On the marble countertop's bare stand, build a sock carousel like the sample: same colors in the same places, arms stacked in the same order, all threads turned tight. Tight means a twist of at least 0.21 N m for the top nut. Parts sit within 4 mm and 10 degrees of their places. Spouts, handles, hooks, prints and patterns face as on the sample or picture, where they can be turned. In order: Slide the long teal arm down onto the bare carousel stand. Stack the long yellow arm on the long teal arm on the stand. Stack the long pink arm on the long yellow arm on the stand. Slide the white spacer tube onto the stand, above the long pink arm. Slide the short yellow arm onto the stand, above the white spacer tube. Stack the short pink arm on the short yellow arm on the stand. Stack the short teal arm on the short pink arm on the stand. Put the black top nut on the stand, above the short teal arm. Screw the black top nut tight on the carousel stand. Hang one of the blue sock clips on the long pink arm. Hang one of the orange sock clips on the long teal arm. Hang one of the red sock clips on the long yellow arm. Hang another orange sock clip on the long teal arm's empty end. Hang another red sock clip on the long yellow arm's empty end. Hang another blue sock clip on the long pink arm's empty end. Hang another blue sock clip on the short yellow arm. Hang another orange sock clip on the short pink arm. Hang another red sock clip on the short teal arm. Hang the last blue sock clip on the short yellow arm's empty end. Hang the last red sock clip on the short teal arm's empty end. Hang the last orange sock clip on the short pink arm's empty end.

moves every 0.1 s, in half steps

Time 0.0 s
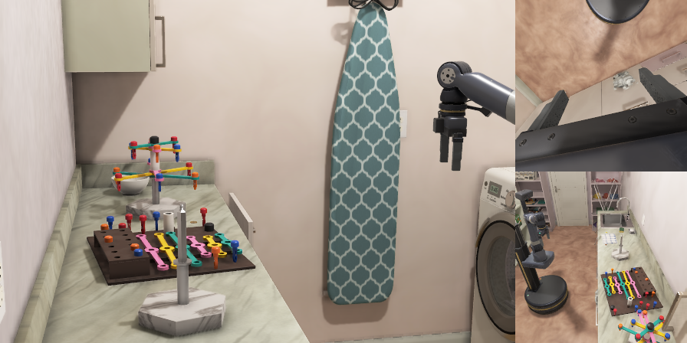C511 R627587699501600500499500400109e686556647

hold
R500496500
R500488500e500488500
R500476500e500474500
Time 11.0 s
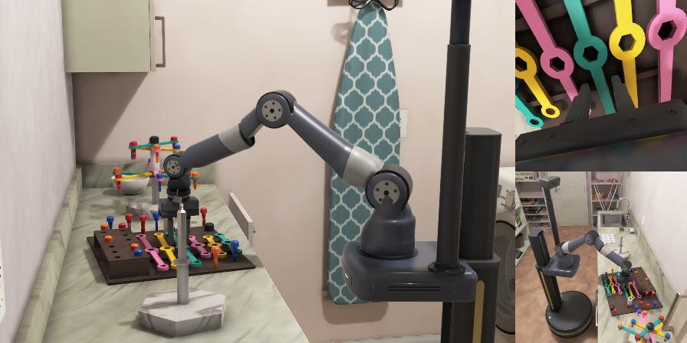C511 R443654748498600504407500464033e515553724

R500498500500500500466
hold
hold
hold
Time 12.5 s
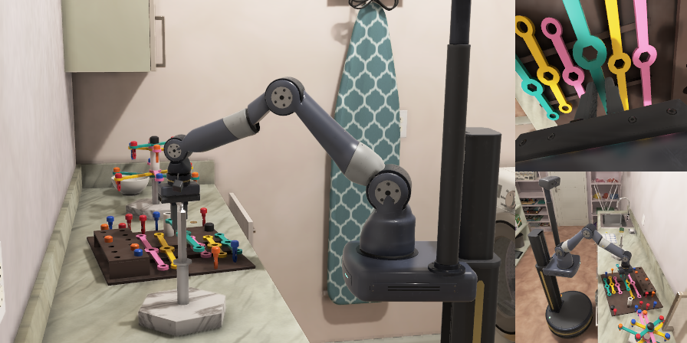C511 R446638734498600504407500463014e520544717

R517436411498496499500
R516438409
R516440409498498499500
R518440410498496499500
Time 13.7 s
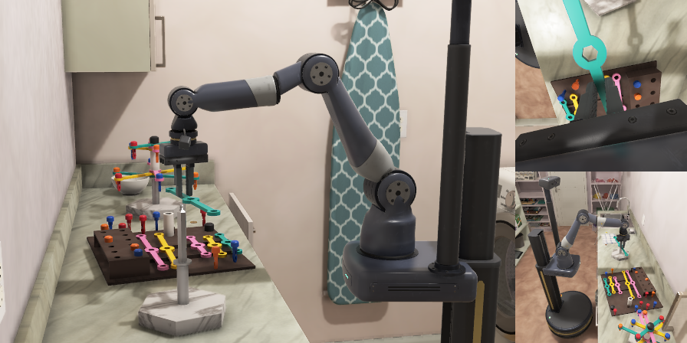C511 R457600672499600502410500457014e538527691

R517450407498496499500
R519450403
R519454403498498499500
R517460407498496499500
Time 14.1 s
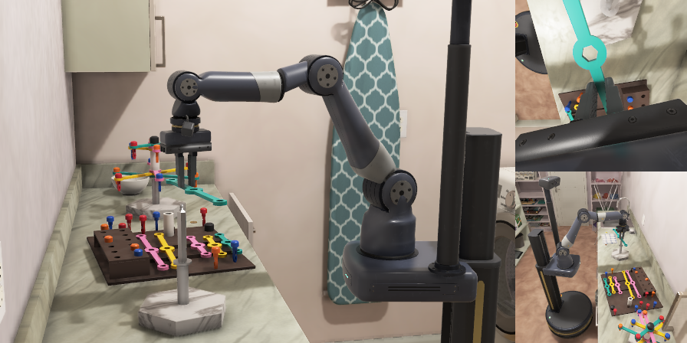C511 R460590651500600501411500455014e539528683

R516468413
R515486430498498499500
R511502455
R506504481
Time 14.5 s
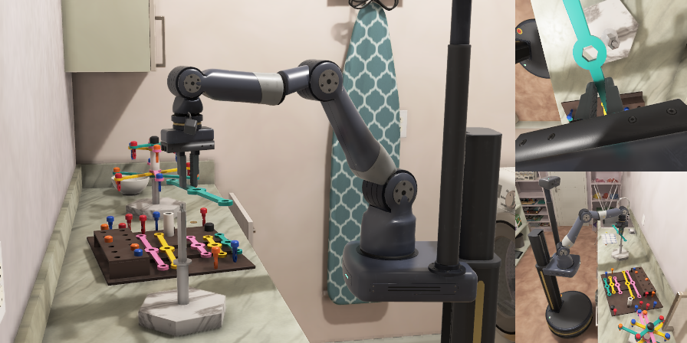C511 R463588637500600501411501454014e538531676

hold
R501498503
R501498503
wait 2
R502496505
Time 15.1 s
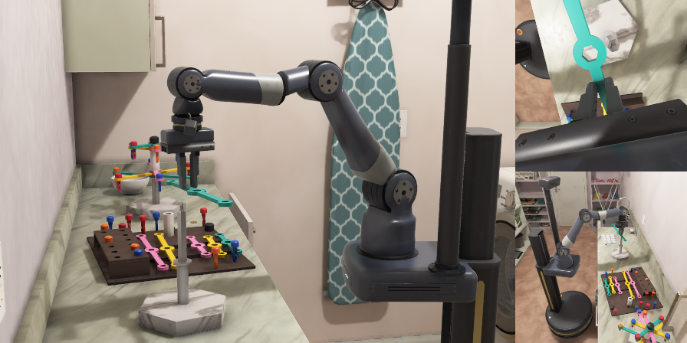C511 R463588637500600500411500454014e538531675

hold
hold
hold
R487502499
R472506494
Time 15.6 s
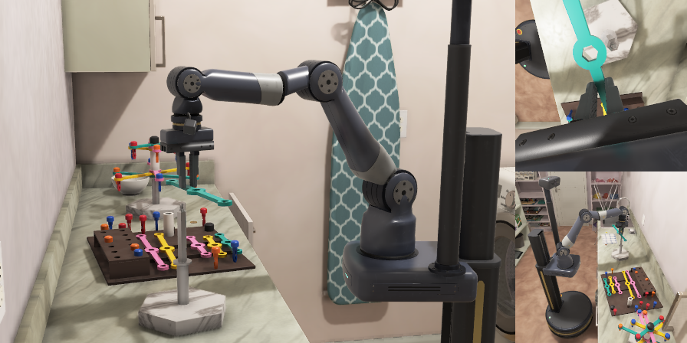C511 R462588637500600500411500454014e537532675

R464516493
R466524494498502499500
R480528496
R496526500499500502500
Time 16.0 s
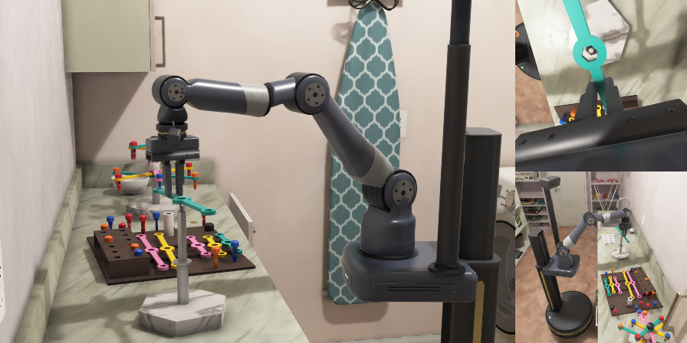C511 R455593635501600500411501455014e530539673

R503520503
R503518503
R503518503
R503520503
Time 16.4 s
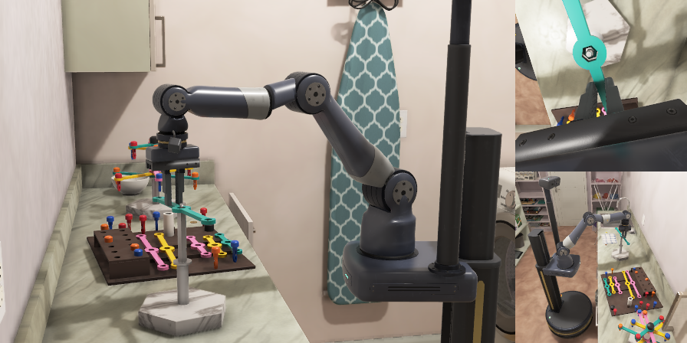C511 R455598635500600499411500454015e530538673

R503536503
R503554503
R502572505
R503586508
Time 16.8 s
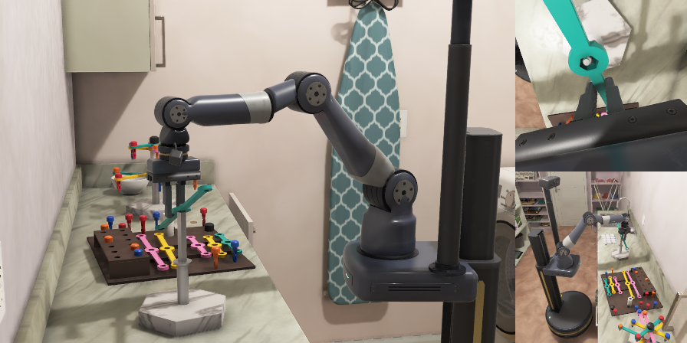C511 R455605634498600498411498454015e530538673

R503606508
R505610509
R505588509
R507574510
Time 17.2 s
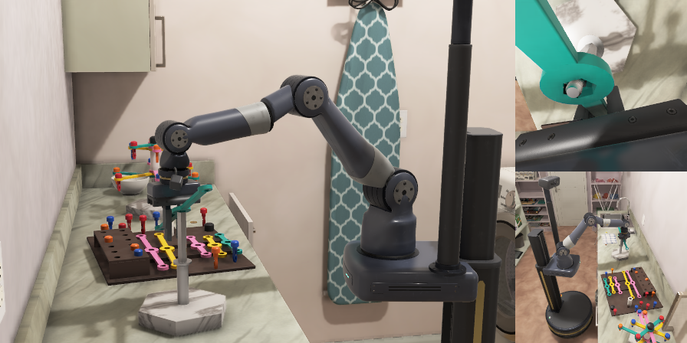C511 R454619634498600499411498454015e528540672

R507552510
hold
hold
R505522509503502497510
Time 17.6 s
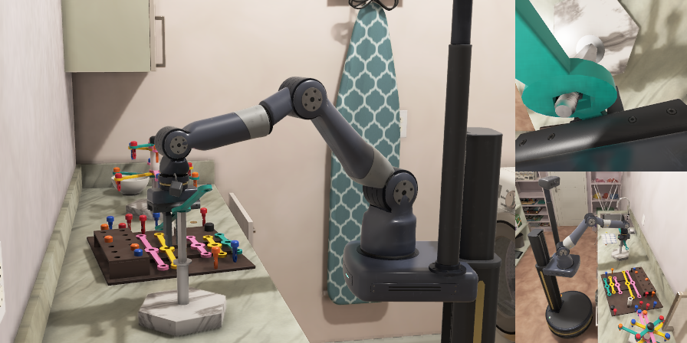C511 R454621634499600499411499454014e527541671

R505504509
R505482509
R503454503
R502436501
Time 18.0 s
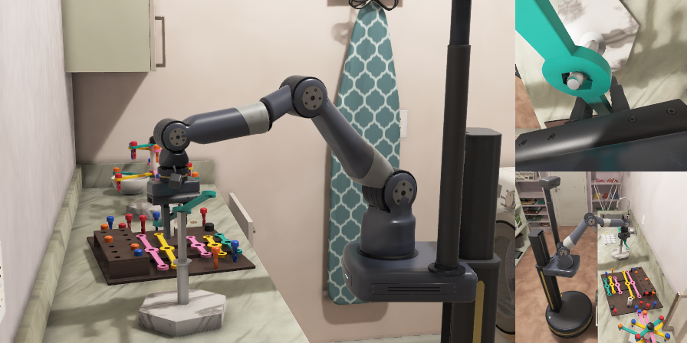C511 R455615635500600500411500455025e528540672

R502442501
R503454503
R503464503
R501480503
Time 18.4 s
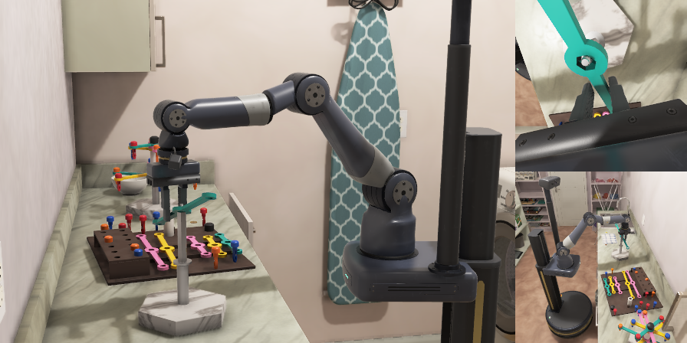C511 R455606635500600500411500455025e530539672

hold
hold
hold
R504498502493500501507
R502496501487500501500
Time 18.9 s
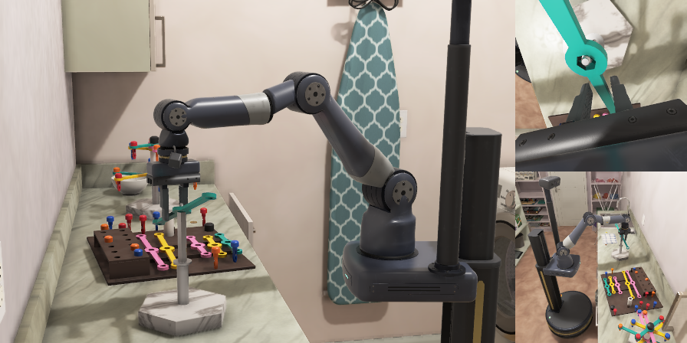C511 R455606635500600497411499455032e530538673

R502496501482500501500
R503496499477500503500
R503494497473502501500
R503494499473502501500
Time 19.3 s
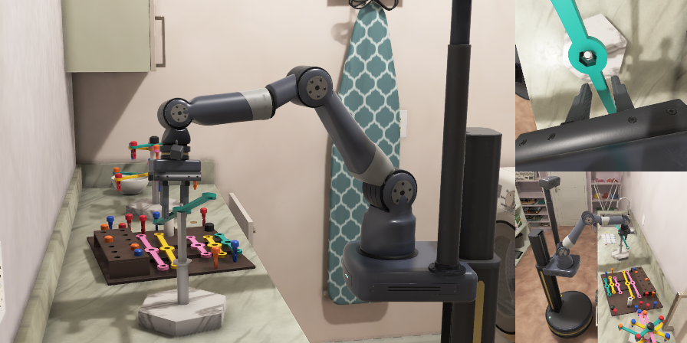C511 R455605634499598479411490456032e532535678

R501496498473500501500
R503496499473500501500
R503494499475502502500
R503494499477502503500
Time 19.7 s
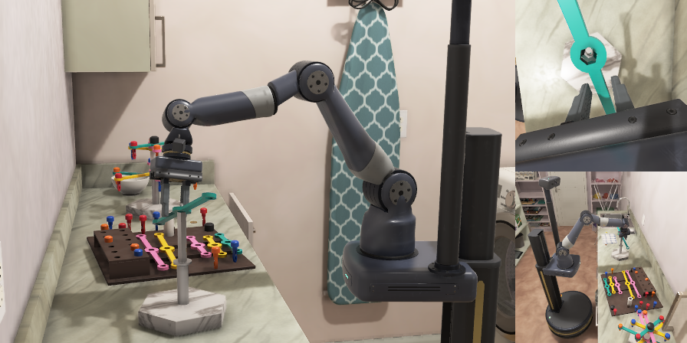C511 R455604633498592461411481460032e534532682

R503496499481500503500
R502496501487500501500
R502496501
hold
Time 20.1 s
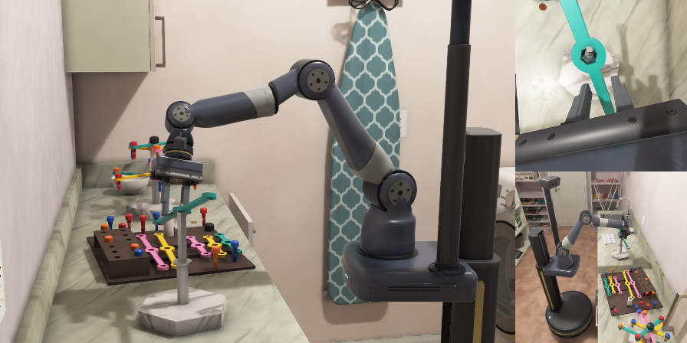C511 R455604633498589454411477461032e534531684

hold
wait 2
R503498503500500500468
hold
hold
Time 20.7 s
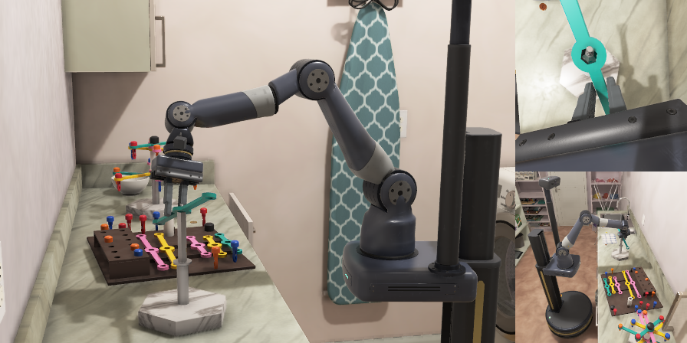C511 R455604633498589454411477461016e534531685

hold
hold
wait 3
R502496501504500500500
R501492503511500500500
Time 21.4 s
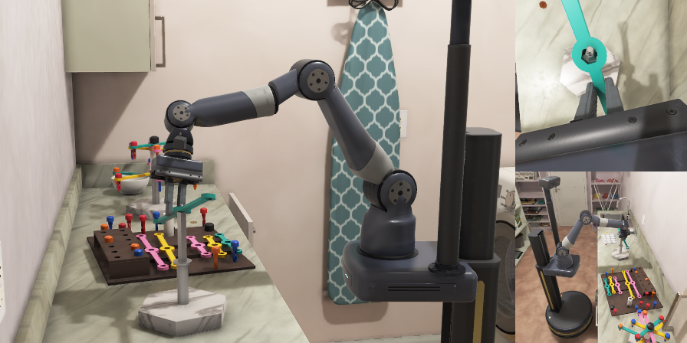C511 R455604633498590456411479460014e534531684

R501488503518500499500
R501484503522500499500
R501482503522500499500
R502482501524500500500
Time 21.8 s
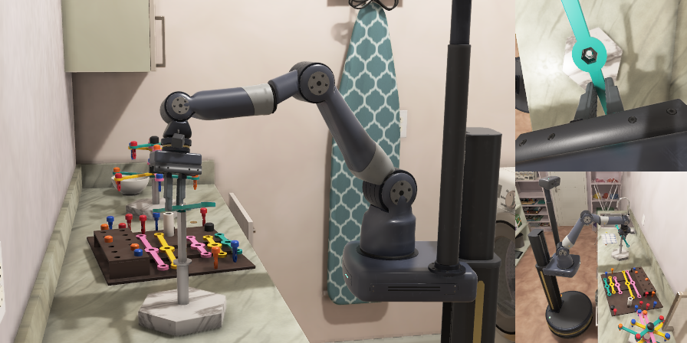C511 R455601634499596472411486457014e534532681

R501486503524500500500
R503486503525498498500
R502486505525498498500
R503488503524500500500
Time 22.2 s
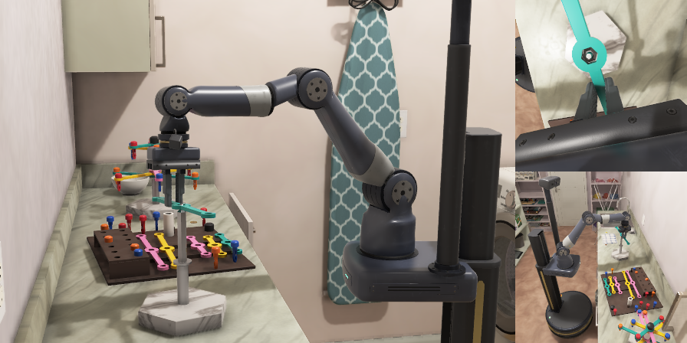C511 R455598634500600491411495455014e532536676

R502488505520500500500
R503492503513498499500
R503494503507500499500
hold
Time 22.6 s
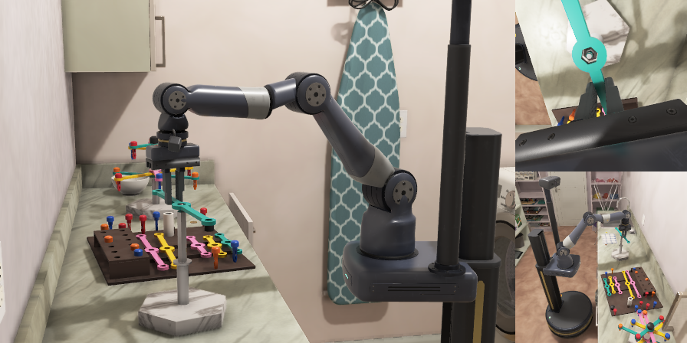C511 R455597634500600500411500455014e530538672

R503498503500500500500
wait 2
R501504503498500499500
R503510503496500498500
R503516503
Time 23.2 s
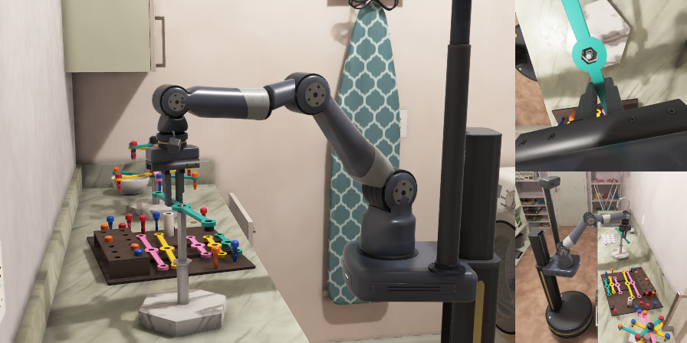C511 R455598634501600499411500454014e530538673

R503518503
R503530503
R503544503
R503562503
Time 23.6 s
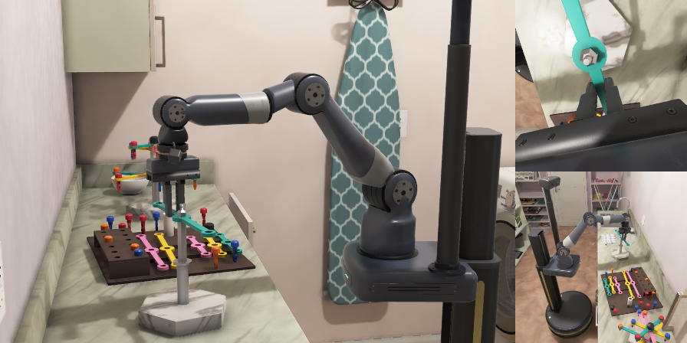C511 R455605634501600498411500455014e530539673

R503576503
R503580503
R503574503
R503556503
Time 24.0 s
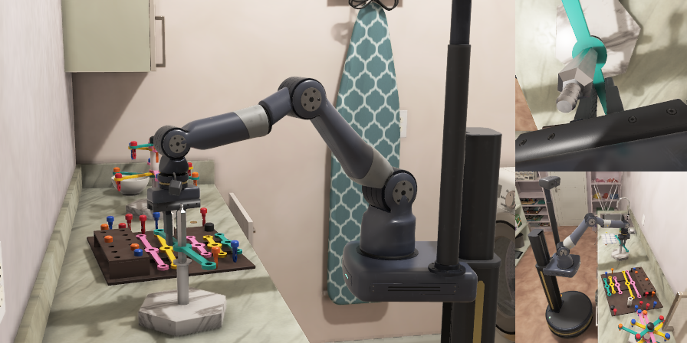C511 R455623634501600498411500455014e527541671

R503534503
R503516503
hold
hold
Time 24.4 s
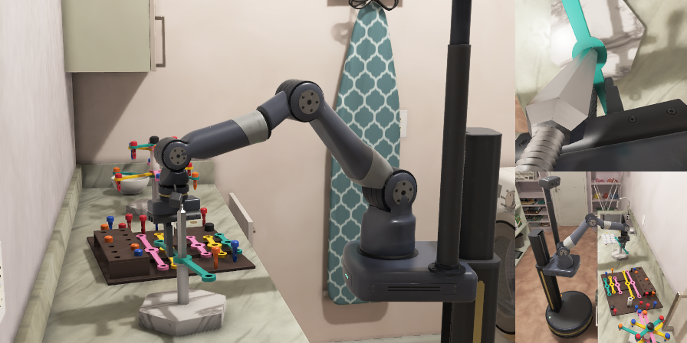C511 R455627634501600498411500455014e526543671

R503500503500500500519
hold
hold
hold
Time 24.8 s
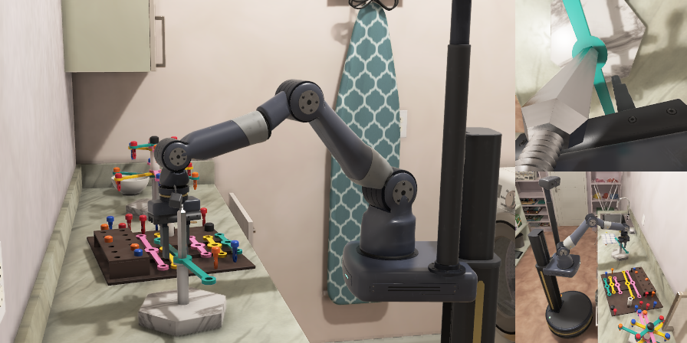C511 R455628634501600498411500455033e526543671

hold
hold
hold
hold
hold
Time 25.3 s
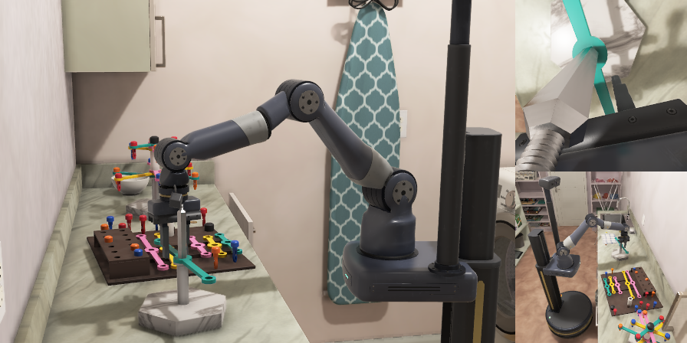C511 R455628634501600498411500455033e526543671

R500486504
R499476508
R495474517
R492478527
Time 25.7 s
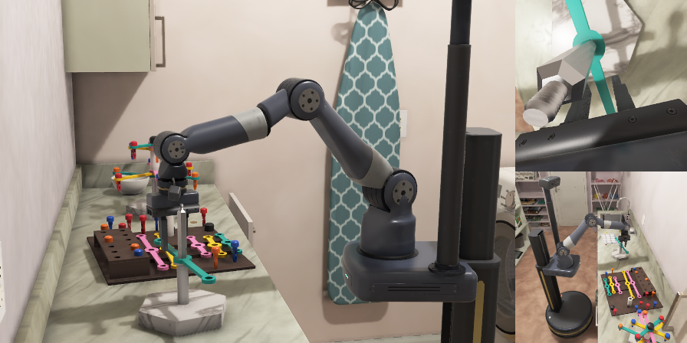C511 R454623637501600498411500455033e527542672

R488480543500502500500
R484478556
R478478575500504500500
R475482592
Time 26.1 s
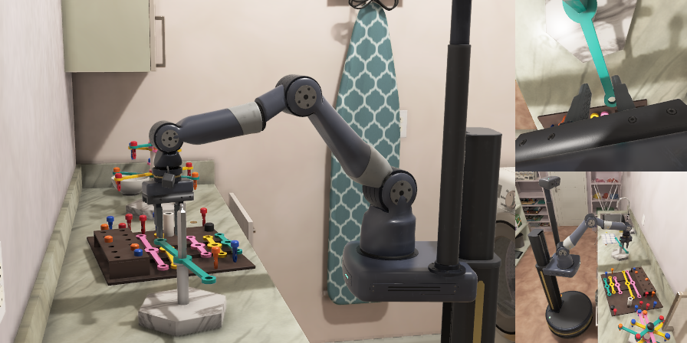C511 R449619650501600498410500457033e526540678

R476490603500504500500
R480496605502504501500
R480502605502504501500
R483506604500504500500
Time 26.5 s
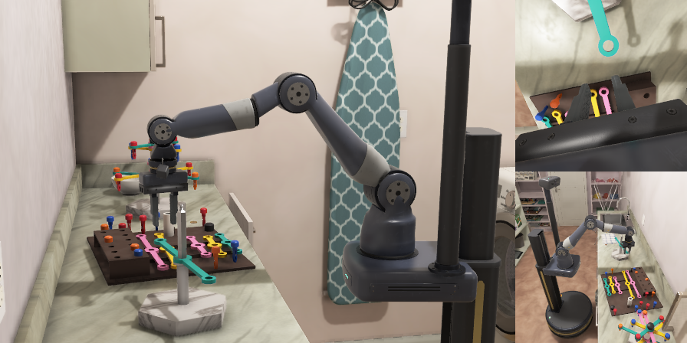C511 R444619673501600499409500459033e524539688

R484512605500506500500
R484516605
R485520603502504501500
R485522603502504501500
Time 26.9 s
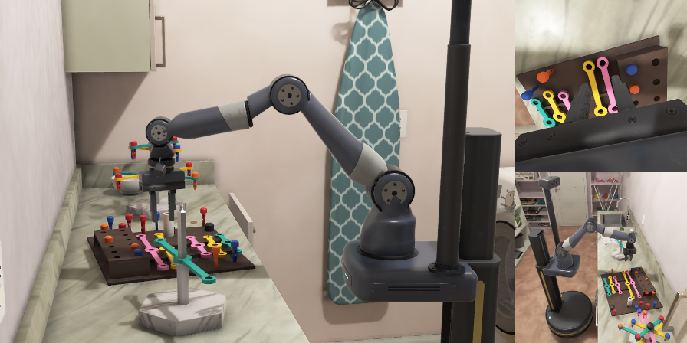C511 R440623696501600499407500463033e521541698

R488526602502504501500
R488530602502504501500
R489532600501504503500
R489534598501504503500
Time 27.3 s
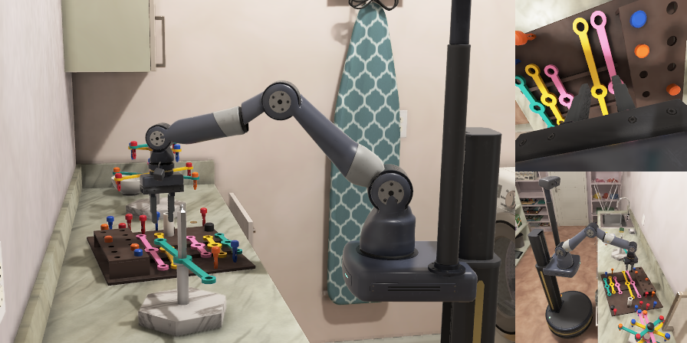C511 R436630718500600499406500466033e517546708

R489538598502506501500
R491542594
R492548586500504500500
R495548576500504500500
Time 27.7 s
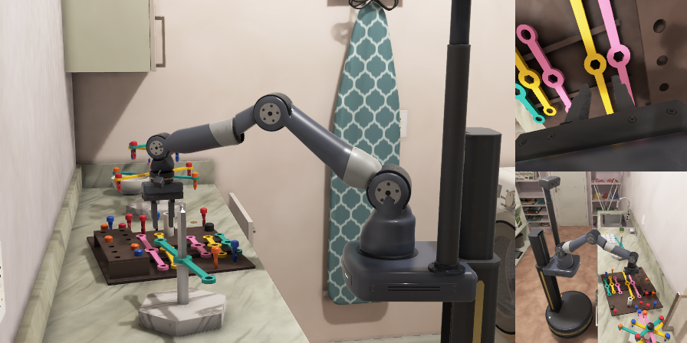C511 R434640738500600499405500469033e512555718

R496544553502504501500
R500536530
R501520512
hold
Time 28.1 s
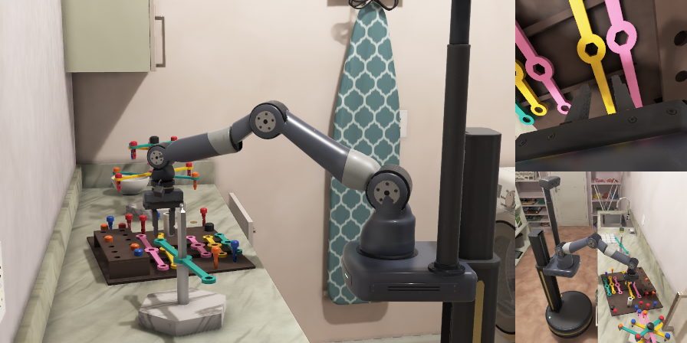C511 R433647744500600500405500470033e510560723

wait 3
R501498498
R502498496
hold
hold
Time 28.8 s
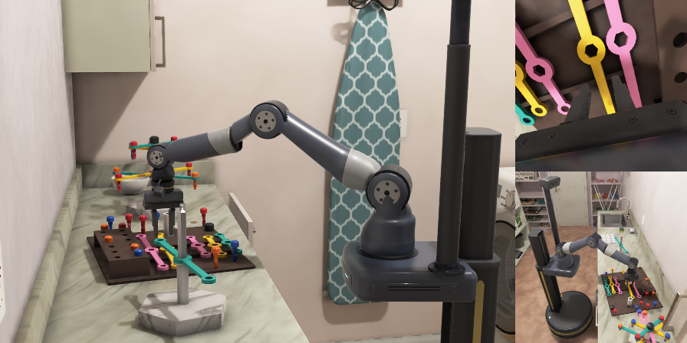C511 R433647743500600500405500470033e510560723

hold
R504516502
R504532502500502500500
R504534500
R503526499
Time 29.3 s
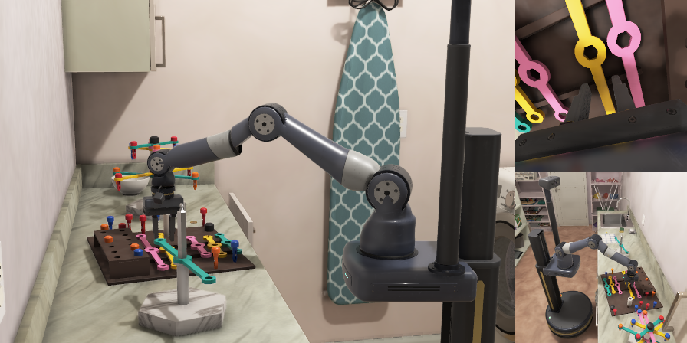C511 R434652744500600500404500471033e509562723

R502514501
R502504501
hold
hold
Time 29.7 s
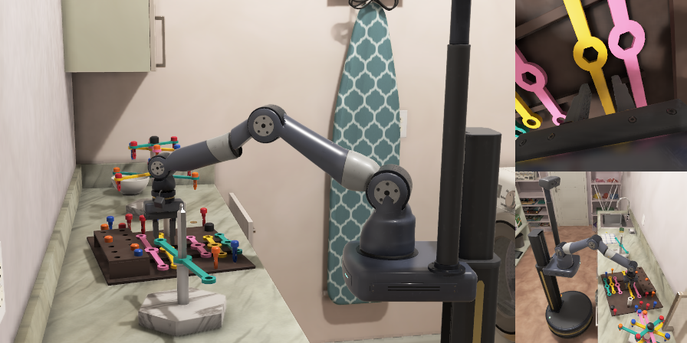C511 R434654744500600500404500471033e509563723

R502498501500500500466
hold
hold
R503498499
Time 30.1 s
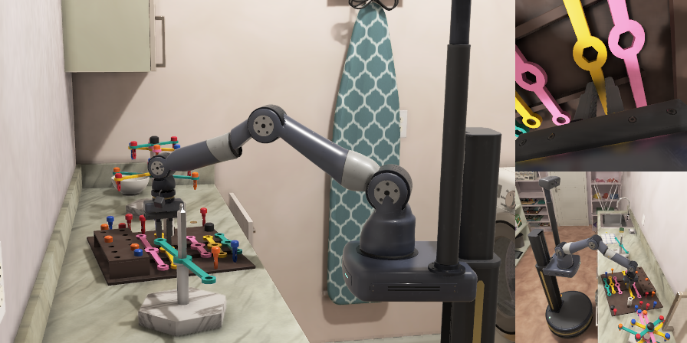C511 R434654744500600500404500471015e509563723

hold
hold
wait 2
R501480498
R502462495499496502500
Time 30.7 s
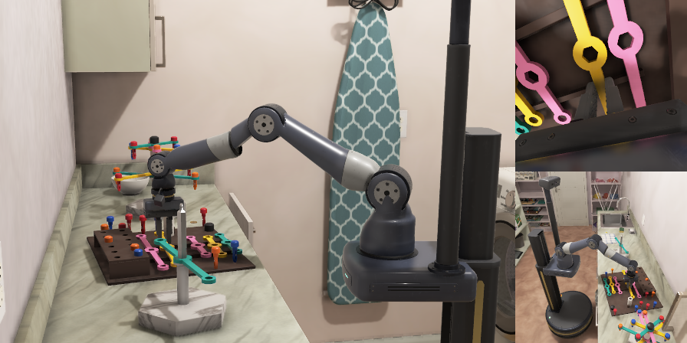C511 R433652743500600500404500470014e509562723

R505444474499486502500
R508436451500478500500
R509430434501472498500
R509430425500470500500
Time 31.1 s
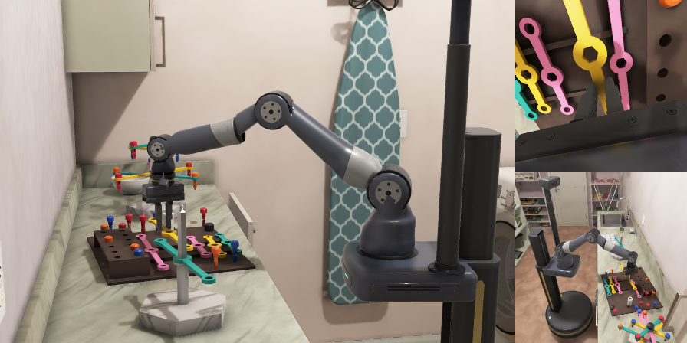C511 R435638732500600500411500454014e513553717

R511430422500470500500
R512430418498468499500
R511432420498468499500
R512432418500470500500
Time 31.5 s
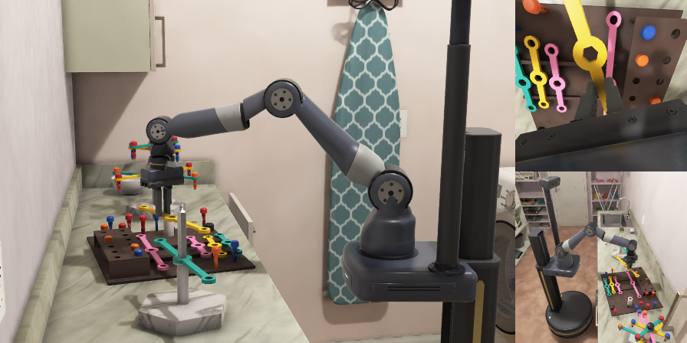C511 R437623714500600500425500434014e518544708

R512434418500470500500
R512434418498468499500
R510434417498468499500
R510434417500468500500
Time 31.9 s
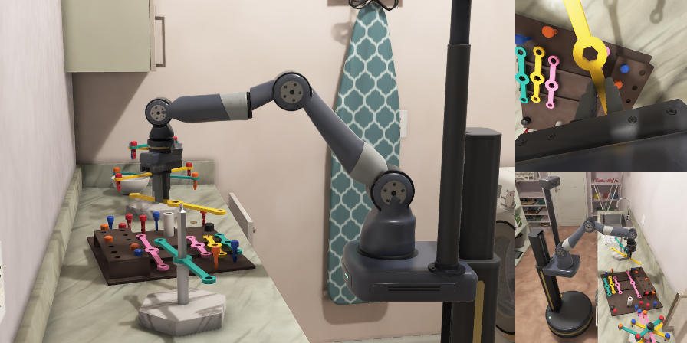C511 R439609696500600500443500418014e523539700

R512434418500470500500
R512434418500470500500
R512440422500470500500
R510444428498472499500
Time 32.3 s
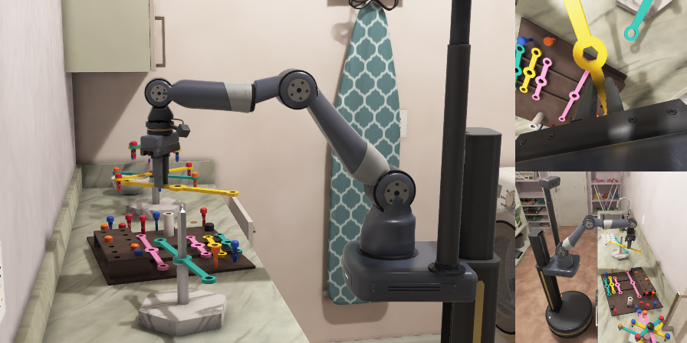C511 R442595678500600500463500407014e525537692

R509456445498480499500
R508470462499486502500
R506484481499492502500
hold
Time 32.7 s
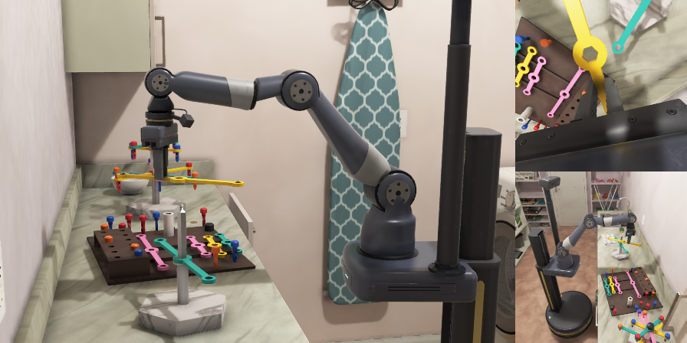C511 R443590670500600500472500404014e525538688

R501498503
hold
B500501500
B499509500
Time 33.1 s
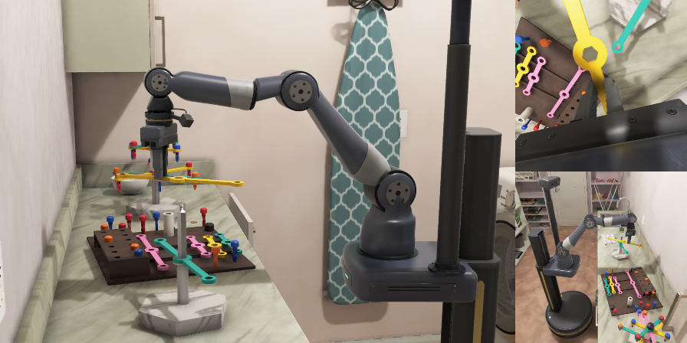C511 R443590670500600500472500404014e525538688

B497524500
B494539500
B493546500
B493543500
